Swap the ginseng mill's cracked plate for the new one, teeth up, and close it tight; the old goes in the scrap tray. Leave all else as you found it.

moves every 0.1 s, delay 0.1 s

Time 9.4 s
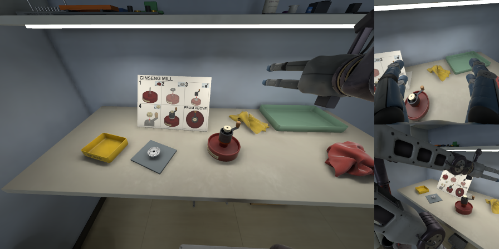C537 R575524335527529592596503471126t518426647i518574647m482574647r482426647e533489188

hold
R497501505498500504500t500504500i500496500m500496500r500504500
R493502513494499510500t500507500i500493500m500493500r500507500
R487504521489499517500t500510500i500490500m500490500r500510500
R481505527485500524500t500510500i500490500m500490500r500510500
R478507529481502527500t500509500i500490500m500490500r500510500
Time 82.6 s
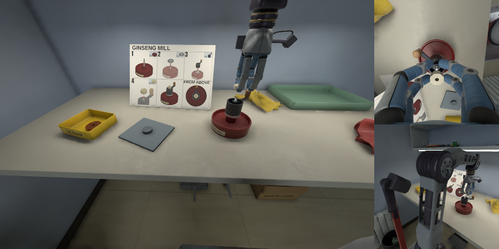C537 R551537353500600500481500402009t518487645i518512644m482521647r482480647e551472258

R500508500
R501514500
R501514500
R500512500
R500509500
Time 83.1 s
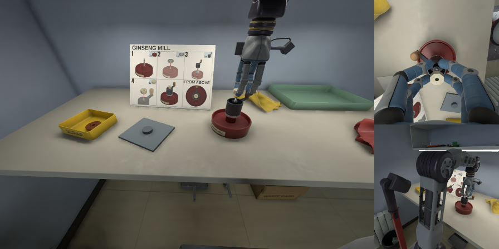C537 R551541353500600500481500402009t518487645i518512644m482521647r482480647e552472258

R500508500
R500507500
R500505499500507500500
R498503496500529500500
R496501492500551500500
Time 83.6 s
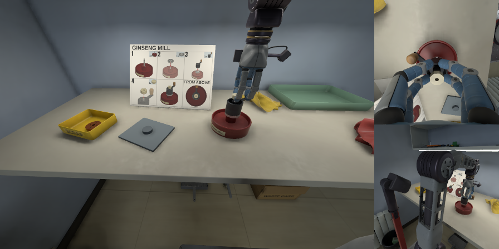C537 R551545353500600500477500403009t518487645i518512644m482521647r482480647e552472259

R494501492500561499500
R493501493500563499500
R492501495500563500500
R491500497500563500500
R491500499500563500500
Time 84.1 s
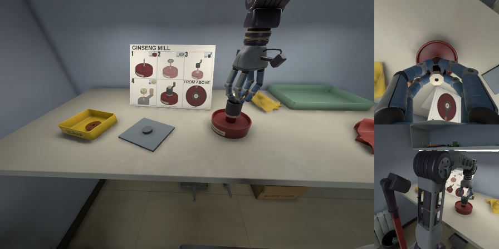C537 R548545350500600500406500467009t518487645i518512644m482520646r482479647e551472255

R490501501500563500500
R491501503500563500500
R492501505500563500500
R493500506500563500500
R495500508500563500500
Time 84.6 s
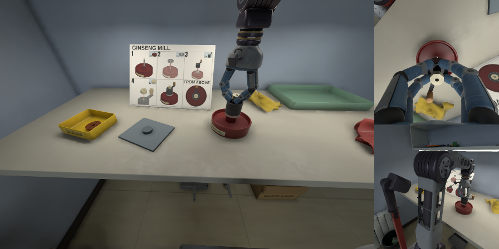C537 R544545350500600500421500562009t518487645i518512644m482521647r482480646e551472257

R497501509500563500500
R499501509500564500500
R501500509500564500500
R503500509500563500500
R505501508500563500500
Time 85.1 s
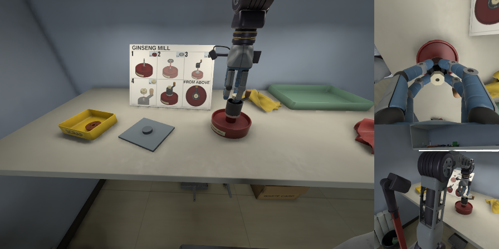C537 R542545355500600500532500595009t518487645i518512644m482522647r482481646e550473261

R507501507500563500500
R508500505500563499500
R509500503500564499500
R510501501501564499500
R510501499501563500500
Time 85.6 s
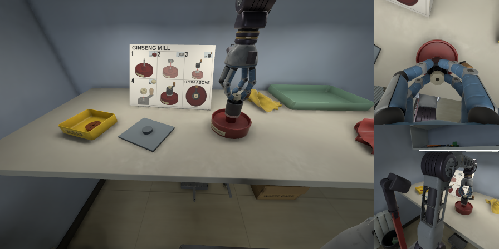C537 R546545358500600499599500514009t518487645i518512644m482522647r482481646e551473265

R509500496500563500500
R508500494500563500500
R507501493500563499500
R505500492500556499500t500499500i500501500
R502500495500533499500t500495501i500505501m500496499r500504499
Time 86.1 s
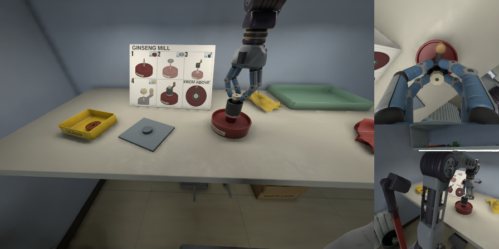C537 R550546356500600500556500417009t518487645i518512644m482521647r482480646e551473262

Rt500489502i500512502m500503500r500497500
R500501500500498500500t500487502i500514502m500507500r500494500
R499501501500488500500t500491501i500511501r500493500
R496500502500472500500
R492500501500457500500r500498500
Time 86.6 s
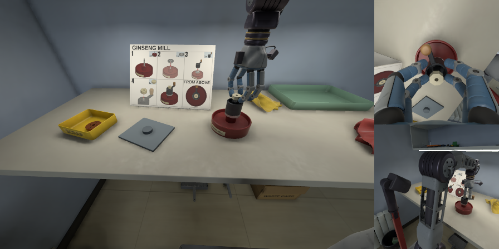C537 R551546355500600500536500407035t518474647i518525646m482526647r482474647e551473261

R491500499500448501500
R492500497500444501500t500503500i500498500m500497500r500503500
R495499496500442500500t500505500i500496500m500495500r500505500
R496499495500442500500t500505500m500495500r500505500
R498500497499442501500t500505500i500496500m500495500r500505500
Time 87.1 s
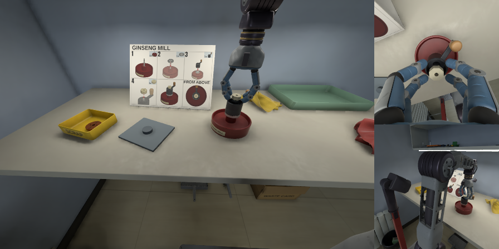C537 R547546355500600500595500469034t518475647i518525646m482525647r482474647e551472260

R499500499499441501500i500496500m500496500r500504500
R500500500500441500500t500503499i500496499m500496499r500504499
R500500500500442500500t500501500i500501500m500499500r500501500
R500500500500442501500t500499500i500499500
R500500500500441501500t500499500i500499501r500500501
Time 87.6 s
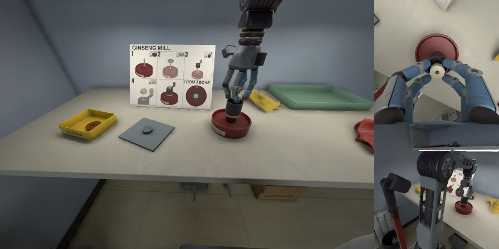C537 R546546354500600500575500566023t518481646i518520646m482520646r482480646e551472260

R500500500500441501500r500501500
R500501500500442500500t500501500m500499500r500501500
R501500500500442500500
R500500500500441500500
R500500500499441500500
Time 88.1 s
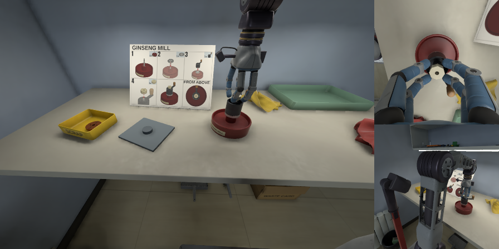C537 R546546354500600500482500598023t518481646i518519647m482520647r482480647e551472260

R500500500499442500500
R500500500500442501500
R500500500500442501500
R500500500500441500500
R500500500500441500500
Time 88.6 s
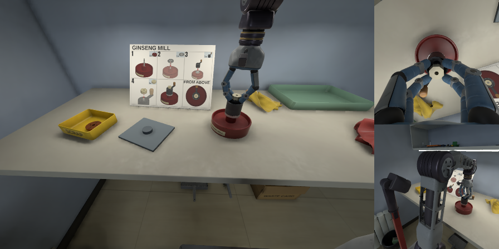C537 R546546354500600500406500535022t518481646i518519647m482519646r482480647e551472260

R500500500500442500500
R500500500500442500500
R500500500500441500500
R500500500499441500500t500502500i500497500m500498500r500503500
R500500500499442500500t500505500i500495500m500495500r500505500
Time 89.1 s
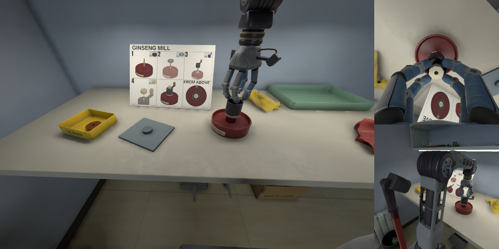C537 R546546354500600500423500437022t518481646i518519647m482519646r482480647e551472260

R500500500500449501500i500495500r500505500
R500500500500469501500t500505500i500495500m500495500r500505500
Rt500505500i500495500m500495500r500505500
Rt500501500i500499500m500499500r500502500
R500500500500500500500t500502498i500494497m500495498r500506497
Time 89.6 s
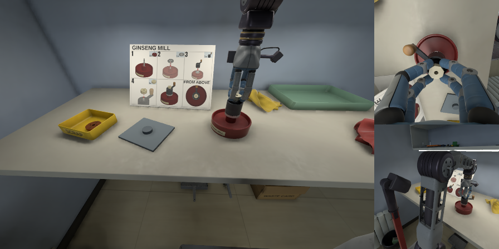C537 R546546354500600500481500402010t519487647i518513647m482513647r482486647e551472260

Rt500502498r500506497
Rt500504498i500493497m500495498r500507497
R500499500500507500500t500506499i500491497m500493498r500510497
R500499500500530499500t500511496i500484493m500486494r500517493
R500499500500551499500t500515493i500478489m500481490r500523489
R500500500500561499500i500477489m500481490
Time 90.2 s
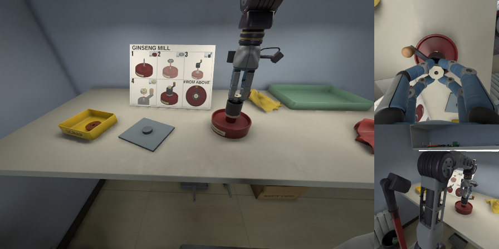C537 R546546354500600500465500406005t519490646i518511646m482509645r482489646e551472260

R500499500501563500500t499515493i500477488m500479489r500523488
R500499500501563500500t499516492i500476487m500478488r500524487
R500499499500563500500
R500499499499563500500t499514493i500477488m500479489r500522488
R500499499500563499500t499512494i500480490m500482491r500520490
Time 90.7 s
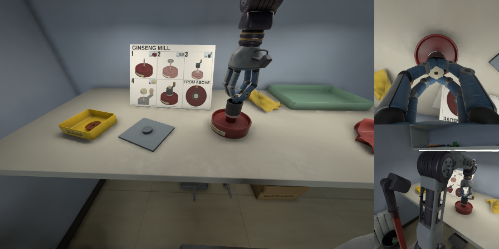C537 R546546354500600500401500489000t520493645i518507644m482506644r482493645e551472260

R500499499500563499500t499511495i500482491m500484492r500518491
R500499499500563500500t499510496i500484493m500485493r500516493
R500499499500563500500t499509496i500486493m500487494r500514493
R500499499500563500500t499507497i500487495m500489495r500513495
R500500499500563499500t499505498i500490496m500491497r500510496
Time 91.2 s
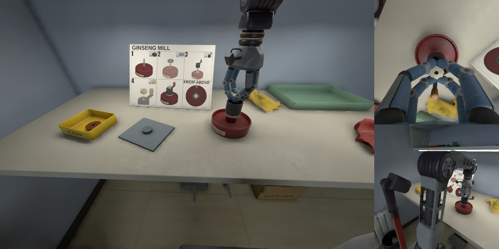C537 R546546354500600500446500584000t520493645i518508645m482507645r482493645e551472260

R500500499500564499500t499503499i500493498m500494498r500507498
R499500499500563500500t499502499i500495498m500496498r500504498
R499500499500563500500t499501500i500496499m500497499r500503499
R499500499500563500500i500497499m500498499r500502499
R500500499500563499500t499500500i500498499m500498500r500501499
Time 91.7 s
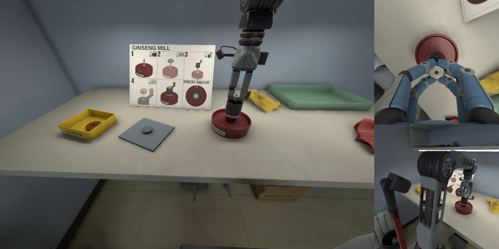C537 R546546354500600500552500586001t519492646i518509646m482508646r482492646e551472260

R500500500500563499500m500499500
R499501500500563500500t499500500i500498500r500501500
R499501499500563500500t499500500i500499500r500501500
R500500499500563500500
R500501500500563499500
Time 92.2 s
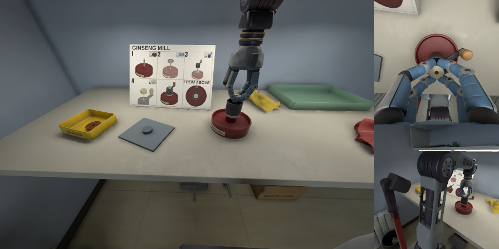C537 R546546354500600500600500491002t519492646i518509646m482508646r482491646e551472260

R499501500500564499500m500500499
R499501500500563500500t499500500
R500501500500555500500t499499500m500501500r500500499
R500500500500531500500t499496500i500503500m500503501r500497500
R500500500500503500500t499492500i500508500m500508501r500492500
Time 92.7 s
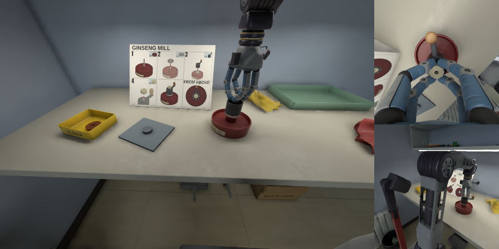C537 R546546354500600500539500408002t519491646i518509646m482509646r482491646e551472260

R500500500500474500500t499491501i500510501m500510501r500490501
R500500500500454500500t500492500i500509500m500509500r500491500
R500500500500443500500i500505500m500506500
R500500500500439501500t500498500i500502500m500502500r500498500
R500500500499437501500
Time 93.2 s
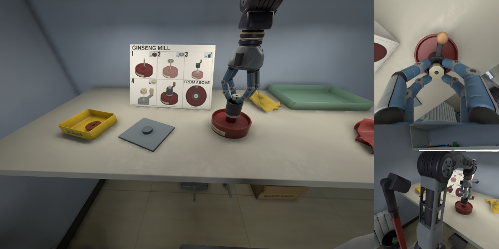C537 R547546354500600500576500435023t519480646i518519646m482519646r482481646e551472260

R500500500500436500500t500501500
R500500500500436500500
R500500500500437500500
R500501500499437501500
R500500500500437501500
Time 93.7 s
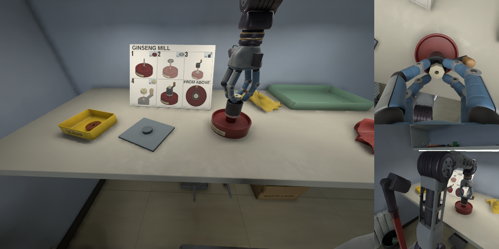C537 R547546354500600500592500540023t519481646i518520647m482520647r482480647e551472260

R500500500500437501500
R500500500500437500500
R500500500500437500500
R500500500500436500500
R500500500499436501500
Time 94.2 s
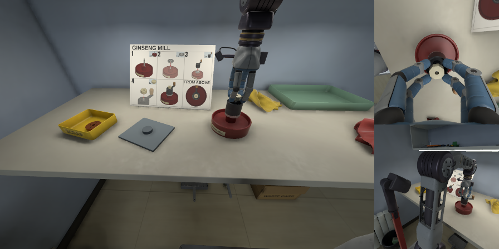C537 R546546354500600500504500600023t519481646i518520647m482520647r482480647e551472260

R500500500499437501500
R500500500500437501500
R500500500500437500500
R500500500500437500500
R500500500500437500500
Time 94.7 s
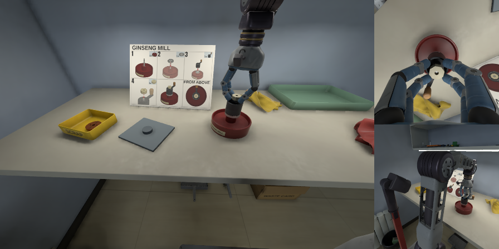C537 R546546354500600500412500547023t519481646i518520647m482520647r482480647e551472260

R500500500500436501500
R500500500500436500500
R500500500500437500500
R500500500500437500500t500502500i500497500m500498500r500502500
R500500500499437501500t500505500i500495500m500495500r500505500
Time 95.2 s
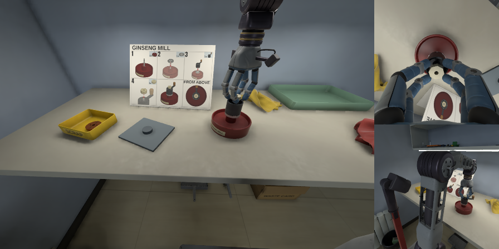C537 R547546354500600500413500450023t519481646i518520647m482520647r482480647e551472260

R500500500500444500500i500495500r500505500
R500500500500466500500t500505500i500495500m500495500r500505500
Rt500505500i500495500m500495500r500505500
Rt500499500i500495500m500495500r500505500
Rt500504498i500494497m500494497r500506497
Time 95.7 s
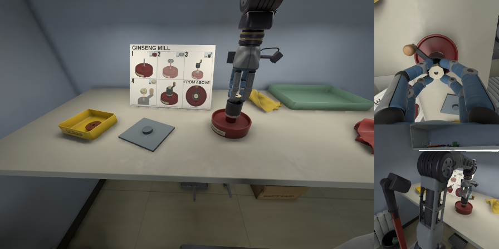C537 R547546354500600500481500402011t519487647i518514647m482514647r482486647e551472260

R500500500500508500500t500510495i500487493m500486493r500514493
R500500500500530500500t500516492i500480489m500479489r500520489
R500499500500551500500t500514494r500519490
R500499500500561499500t499513494i500481490m500481490r500520489
R500498500500562499500t499514493i500479488m500479488r500523487
